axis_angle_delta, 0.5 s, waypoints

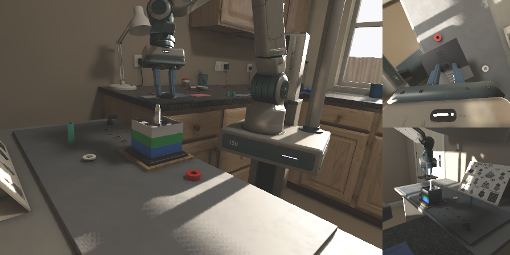R 448 -169 211, 19 29 -94, 85 -53 1, 29. Camera 965 258 295, -81 -53 -26, -56 83 7

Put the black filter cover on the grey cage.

position: -0.9 -3.6 -0.8; rotation: -0.35 -0.28 -0.90 1.1; gripper: 2.3
